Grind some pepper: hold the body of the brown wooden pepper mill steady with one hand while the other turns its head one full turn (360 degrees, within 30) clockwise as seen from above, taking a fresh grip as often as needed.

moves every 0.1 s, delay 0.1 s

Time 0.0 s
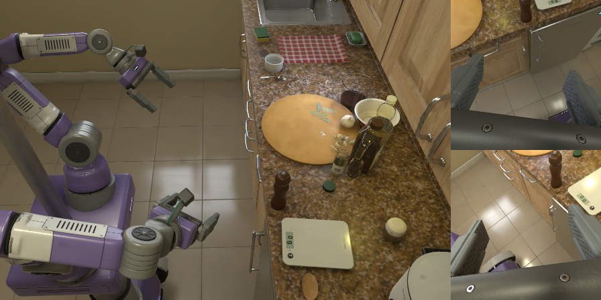C549 R481688372533558575589508455094e388641333 L452694473570568477455517412094e339656464

hold
R503504504499502500500 L507500502498498499500
R509510510497504501500 L518501504495496498500
R515518519495506501500 L531503506492494497500
R521526525494509501500 L543505506489491495500
R523532529493511501500 L551507503487487495500
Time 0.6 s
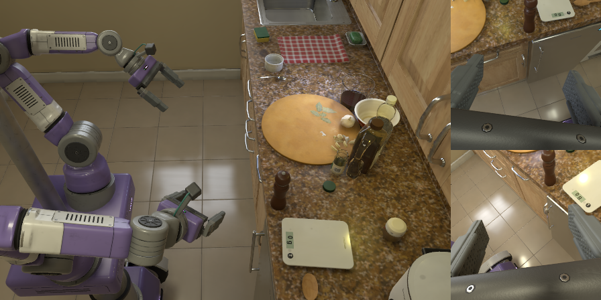C549 R487696380539563567584506446094e392641333 L465695475575561476464509407094e348651470

R524535531493511500500 L556510499486485495500
R525538530494511499500 L557512493487484495500
R525540530496511498500 L555515489488484497500
R524540529497510498500 L553517484490483498500
R523540528498510497500 L551519481491482499500
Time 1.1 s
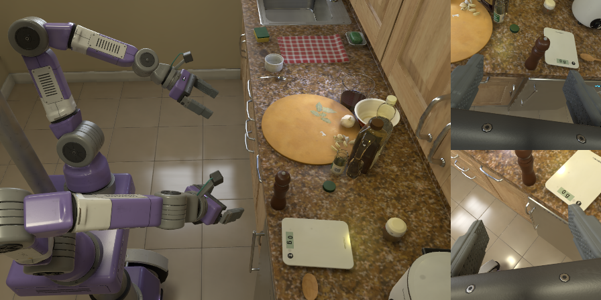C549 R501717396551568552572499430094e411642337 L495703471584552487492487401094e376643478

R522541528500509496500 L546519478492483501500
R521541527501508495500 L541518478494484502500
R522541525502507494500 L539520477495483503500
R522541526503506493500 L539523472495482505500
R523542526505506492500e556538508 L539527470496481507500e564511481
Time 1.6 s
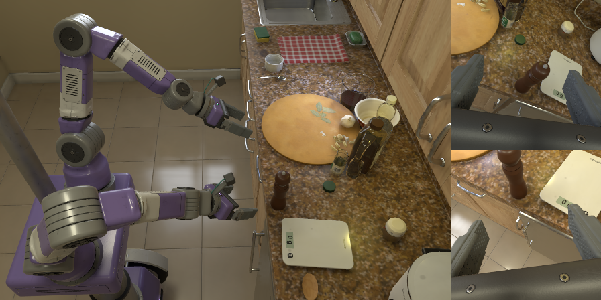C549 R513739411564562545561494421094e438653343 L518714459582556508525476406094e408642473

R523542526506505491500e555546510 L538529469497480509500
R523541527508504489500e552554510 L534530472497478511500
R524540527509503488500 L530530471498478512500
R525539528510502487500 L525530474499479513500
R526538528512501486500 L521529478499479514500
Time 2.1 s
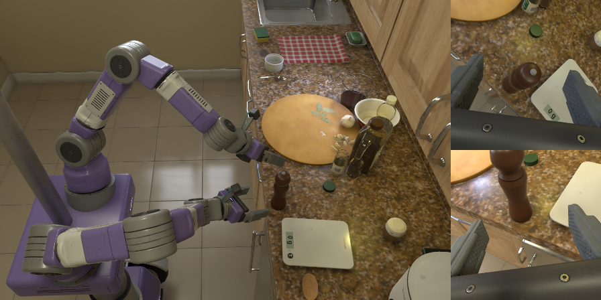C549 R526761426578541548554495416094e465683349 L536730443560573534564482426094e442656456

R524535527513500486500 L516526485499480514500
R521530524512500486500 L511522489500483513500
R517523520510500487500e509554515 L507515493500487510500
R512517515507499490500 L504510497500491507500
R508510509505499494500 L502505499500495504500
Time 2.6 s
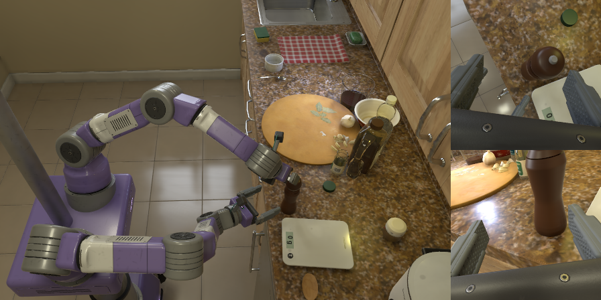C549 R536776439584512554554499416094e474715357 L542741438530583547585499448094e458675442

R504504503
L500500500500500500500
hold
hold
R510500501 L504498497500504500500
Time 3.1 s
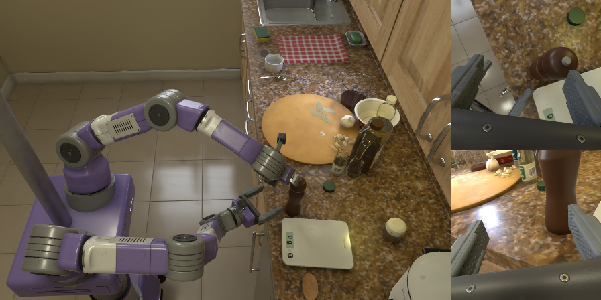C549 R537777440584509554554500416094e474718357 L542742438528584547586500449094e459677442

R522499500 L507497493501509499500
R530496497 L509496490501512499500
R533495493 L510495488501514499500
R532496493 L511495488501513499500
R528497496499501500463e500503507 L509496490501512499500
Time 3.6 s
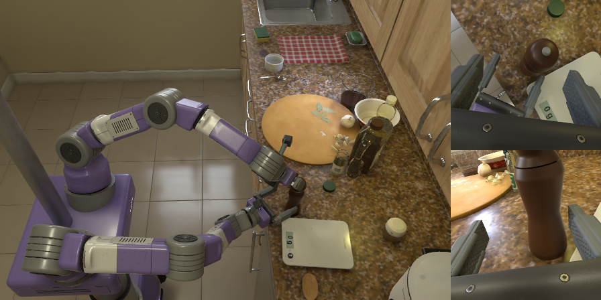C549 R553775438584509554554500416094e474720358 L547739432539582542573500432094e459676442

R521498501e500502511 L507498492501509499500
R514500503500500500500 L504498496500506499500
R506501503 L502499497500503500500
L501500499500501500500
hold
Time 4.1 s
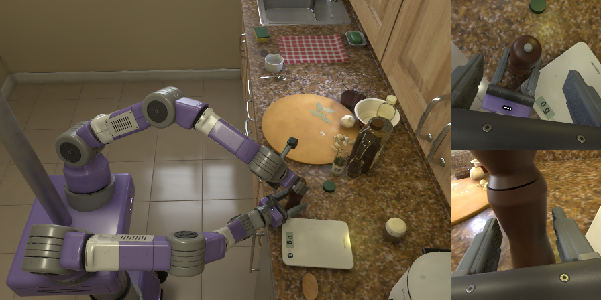C549 R559775439584509554554500416057e474722362 L549739430544582538566500425094e458675442

R500500499500500500474
hold
hold
hold
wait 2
L504508504
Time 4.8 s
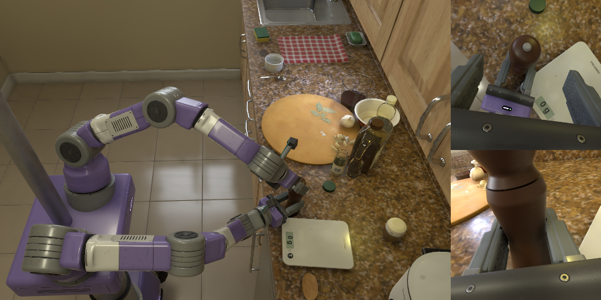C549 R559775438584509554554500416043e474722362 L549739430544582538566500425094e458675442

L509517508
L513524512
L514526513500500500480
L513525512
L512522510500500500469
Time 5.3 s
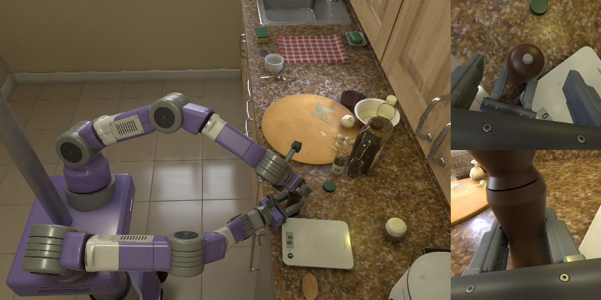C549 R559775438584509554554500416043e474722361 L554748435543582538566500425094e462682443

L509517508
L506512505
L503505502
hold
hold
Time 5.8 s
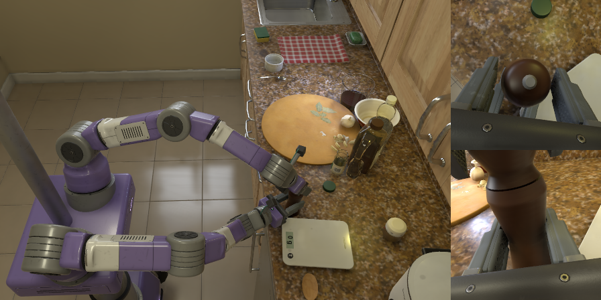C549 R559775438584509554554500416043e474722362 L558756438543582538566500425063e465689443

L500500500500500500476
hold
hold
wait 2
R501500500
hold
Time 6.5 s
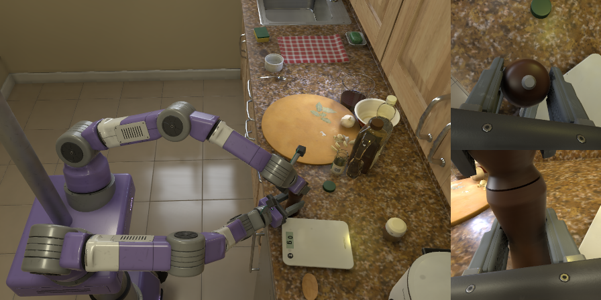C549 R559775438584509554554500416043e474722362 L558756438543582538566500425051e465689443

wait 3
L500500500500508500500
L501500499500517500500
L501500499500528500500
L501500498500537500500
L500501497500542500500
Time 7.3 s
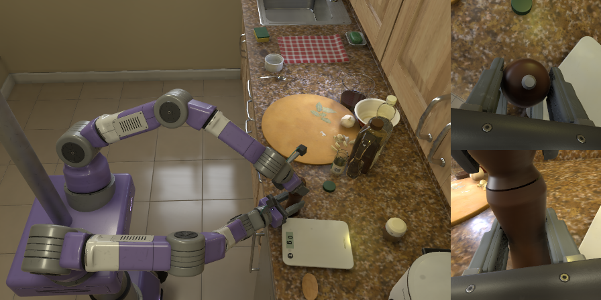C549 R559774438584509554554499416043e474722362 L558756437555581518532500405051e462681455

L499501497500543501500
L499501497500542501500
L500501497500539500500
L499501498500537500500
L499501498499537500500
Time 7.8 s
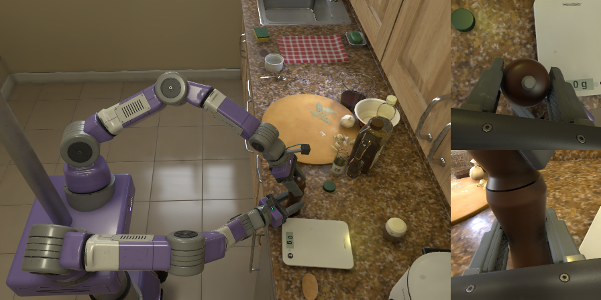C549 R559774439584509554554499416043e474722362 L558756436552582476458501409051e460690477

L499501499499535500500
R500500499501500500500 L498501499499526500500
L498501500499516500515
L499501500500508500500
hold
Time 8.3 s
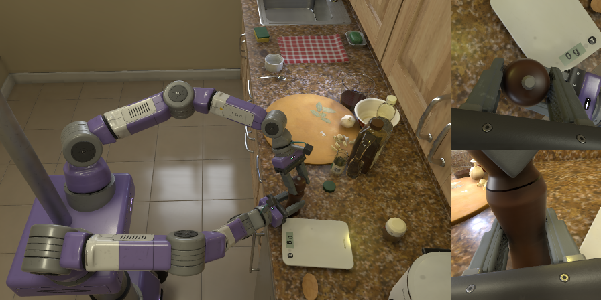C549 R559775438584509554554499416043e474722362 L558756435539581457425501434060e463703480

hold
L500500500499497501500
L501500500500490500500
L501500501500481500500
L501499502500471500500
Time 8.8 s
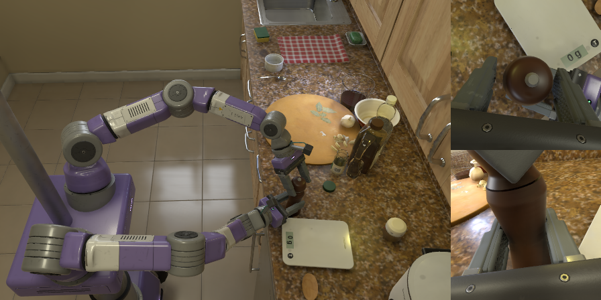C549 R559775438584509554554500416043e474722362 L558756435544581462435500424066e461699481

L501500502500465500500
L501500502500463500500
L501500503500463500500
L500499503500460501500
L500499504500456501500
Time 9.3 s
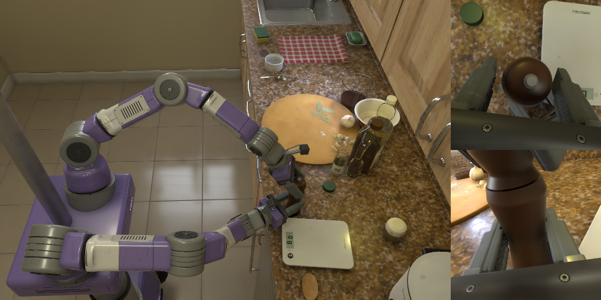C549 R559774438584509554554500416043e474722362 L558757437558582499499500400066e460682465

L500499504500456500500
L499500503500458499500
L498500502501465500500
L498500501501475501474
L499501500500486500500
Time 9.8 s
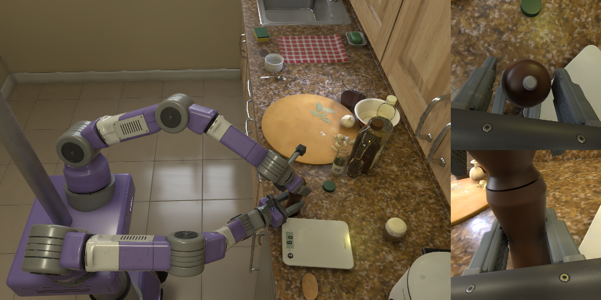C549 R559775438584509554554500416043e474722362 L558756438545581536562500422066e465687445

hold
hold
hold
R500500500 L500501500500500501500
hold
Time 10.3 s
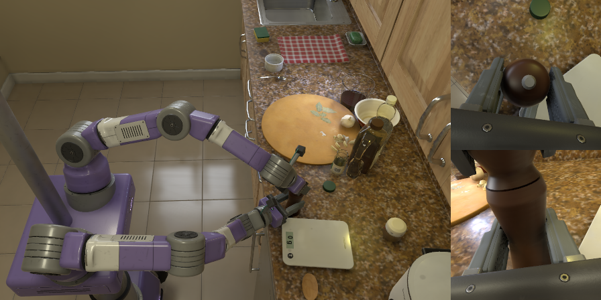C549 R559775438584509554554500416043e474722362 L558756438544581538566500424051e465689444

L500501500500505500500
L500501500500512500500
L501501499500523500500e492481520
L501501498500534501500
L500501497500540501500
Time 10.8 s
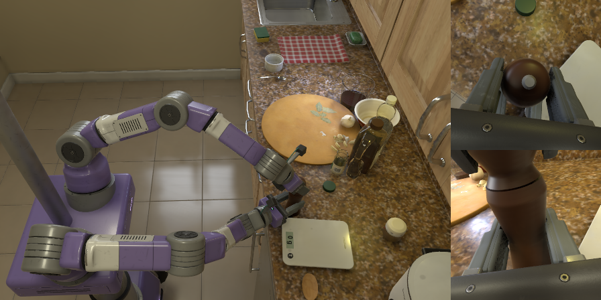C549 R559775438584509554554500416043e474722362 L558756438554581521537500407050e462682452

L500501497500543501500
L500502497500542501500
L500502497500540500500
L499501497500538500500
L499501498500537500500
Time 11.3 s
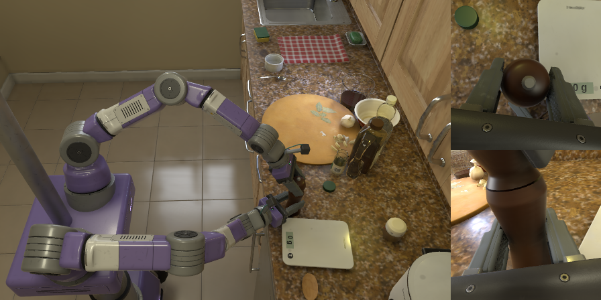C549 R559774439584509554554499416043e474722362 L558756436554582479463501407050e460688476

L499501498499536500500
L499501499499529500500
L499501500499521500515
L499501500499511500500
hold
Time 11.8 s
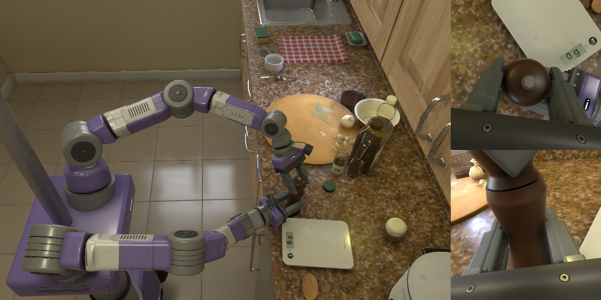C549 R559775439584509554554499416043e474722362 L558756435539581456425501434050e463703480

hold
L499501501500500501500
hold
hold
L501500500500493500500
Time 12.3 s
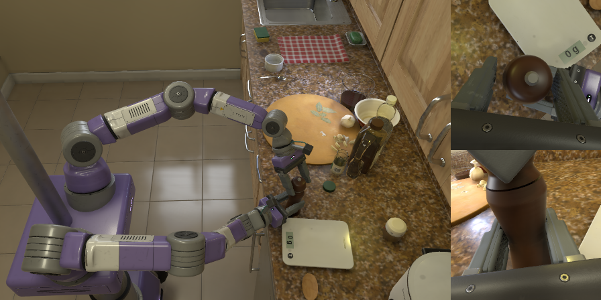C549 R559775438584509554554500416043e474722362 L557756435538581456425500434065e463703480

L502500500500484500500
L502499501500475500500
L501500502500467500500
L501500502500463500500
L501500502500463500500
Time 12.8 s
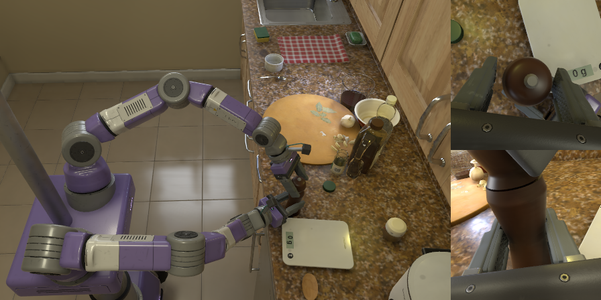C549 R559775438584509554554500416043e474722362 L558756436554582480465500406065e460688476

L500500503500462501500
L500500505500458501500
L500499504500455500500
L500499503500457499500
L498500502501462500500
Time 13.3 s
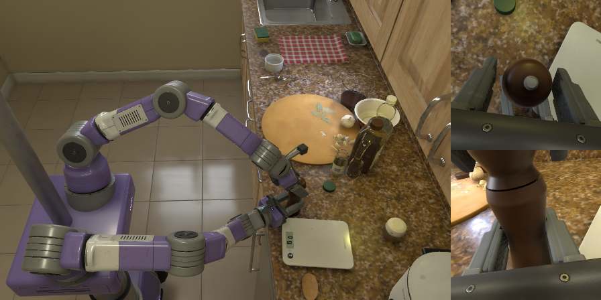C549 R559775438584509554554500416043e474722362 L558756438553581523540499408065e462682452

L498501502501471500500
L498501501500482500474
L499500500500492501500
hold
L500501500500500500500
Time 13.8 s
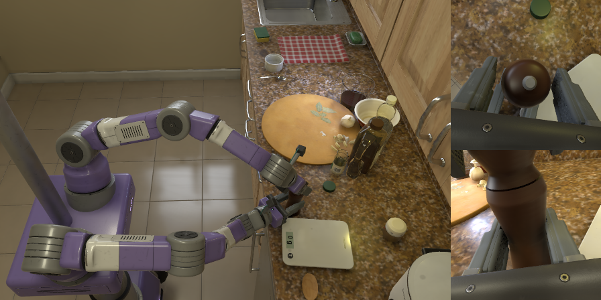C549 R559775438584509554554500416043e474722362 L558756438544582538566500424062e465689443

L500501500
hold
L500501500500502500500
L500500500500509500500
L501500499500518500500
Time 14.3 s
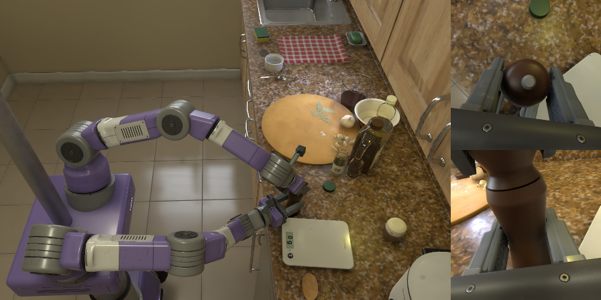C549 R559775438584509554554499416043e474722362 L558756438546581535561500421050e465687445

L501501498500530500500e491480527
L501501497500538501500
L500501497500542501500
L500501497500543501500
L499501497500541501500
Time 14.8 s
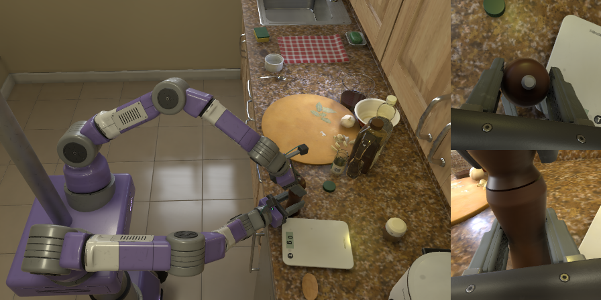C549 R559775438584509554554499416043e474722362 L558756436558582498497500400050e460681465

L499501497500539500500
L499501498499538500500
L499501498499537500500
L499501499499533500500
L499501499499524500500
